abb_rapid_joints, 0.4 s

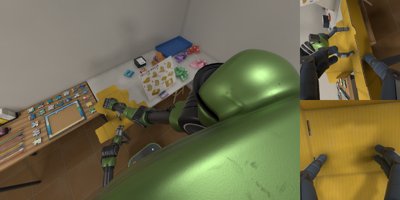R joints -24 30 44 -30 -102 -70, 510 -68 21, -26 3 -96, 1 100 3, 100, tips 0 -58 146, 12 58 147, -12 58 147. L joints -27 -26 109 6 -59 -15, 388 19 84, 69 -58 -43, -33 28 -90, 54, tips 0 39 146, 12 -33 147, -12 -33 147. Torso joints 716. Base. Camera 83 -39 925, 41 -30 -86, -59 -80 0
T_ROB_R: MoveAbsJ [-23.9,29.6,44.0,-29.6,-102.0,-70.3], vmax, fine, tool0;
T_ROB_R: g_MoveTo 99.6;
T_ROB_R: Set_thumb [0.0,-58.5,145.7];
T_ROB_R: Set_index [11.5,58.1,146.7];
T_ROB_R: Set_middle [-11.5,58.3,146.6];
T_ROB_L: MoveAbsJ [-27.3,-26.5,109.2,6.2,-59.1,-14.8], vmax, fine, tool0;
T_ROB_L: g_MoveTo 54.3;
T_ROB_L: Set_thumb [0.0,38.6,145.9];
T_ROB_L: Set_index [11.5,-32.8,146.6];
T_ROB_L: Set_middle [-11.5,-32.7,146.8];
Set_torso [715.8];
Set_base [0.0,0.0,0.0];

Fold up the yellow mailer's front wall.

T_ROB_R: MoveAbsJ [-23.8,29.7,43.8,-29.7,-101.9,-70.3], vmax, fine, tool0;
T_ROB_R: g_MoveTo 103.4;
T_ROB_R: Set_thumb [0.0,-58.9,145.5];
T_ROB_R: Set_index [11.5,58.5,146.7];
T_ROB_R: Set_middle [-11.5,62.5,147.5];
T_ROB_L: MoveAbsJ [-27.1,-26.3,109.2,6.4,-59.7,-15.1], vmax, fine, tool0;
T_ROB_L: g_MoveTo 41.9;
T_ROB_L: Set_thumb [0.0,25.9,144.0];
T_ROB_L: Set_index [11.5,-33.0,146.6];
T_ROB_L: Set_middle [-11.5,-32.2,146.8];
Set_base [0.1,0.0,0.0];
